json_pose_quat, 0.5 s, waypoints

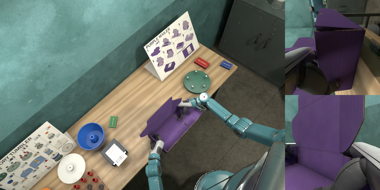R 621 -85 827, -1 82 -58, 84 32 44, 68, tips 24 8 124, 21 93 126, 4 89 126. L 603 128 844, 76 -11 -64, -3 98 -21, 4, tips 15 -42 121, 20 -59 124, 5 -62 124. Base. Camera 327 288 2067, 39 -24 -89, -69 -71 -11
{"right": {"position": [0.621, -0.085, 0.827], "rotation": [0.222, -0.420, -0.782, -0.404], "gripper": 0.068, "thumb": [0.024, 0.008, 0.124], "index": [0.021, 0.093, 0.126], "middle": [0.004, 0.089, 0.126]}, "left": {"position": [0.603, 0.128, 0.844], "rotation": [0.418, -0.056, 0.902, -0.087], "gripper": 0.004, "thumb": [0.015, -0.042, 0.121], "index": [0.020, -0.059, 0.124], "middle": [0.005, -0.062, 0.124]}, "base": [0.000, 0.000, 0.000]}

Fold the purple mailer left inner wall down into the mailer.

{"right": {"position": [0.620, -0.084, 0.819], "rotation": [0.221, -0.421, -0.783, -0.402], "gripper": 0.071, "thumb": [0.015, 0.005, 0.124], "index": [0.021, 0.092, 0.126]}, "left": {"position": [0.606, 0.125, 0.840], "rotation": [0.419, -0.009, 0.908, -0.006], "gripper": 0.000, "thumb": [0.019, -0.063, 0.111], "index": [0.020, -0.045, 0.117], "middle": [0.005, -0.050, 0.120]}}
